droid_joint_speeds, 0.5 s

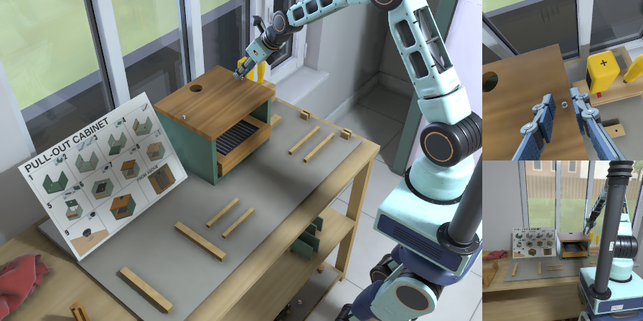R joints 13 36 6 93 7 16 -16, 718 -80 251, 58 0 -81, 0 -100 0, 27. Torso joints 422. Base. Camera -153 956 1119, 47 -56 -68, -76 -64 0

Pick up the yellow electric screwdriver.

[0.21, 0.15, 0.04, -0.30, -0.01, 0.37, -0.15, 0.58, 0.000, 0.000, 0.000, 0.000]
